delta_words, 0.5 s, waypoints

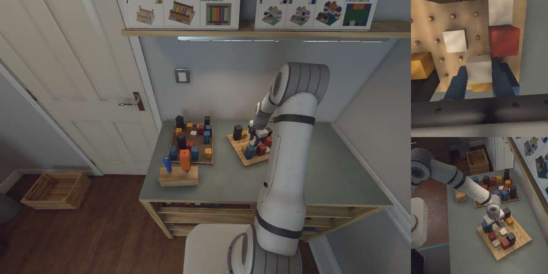R 274 659 593, -1 100 -1, 32 0 -95, 36. Base. Camera 755, 0 72 69, 100 0 0

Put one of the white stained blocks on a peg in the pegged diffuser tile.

R left 1 down 38 tipaway 0 close 8 B500500500
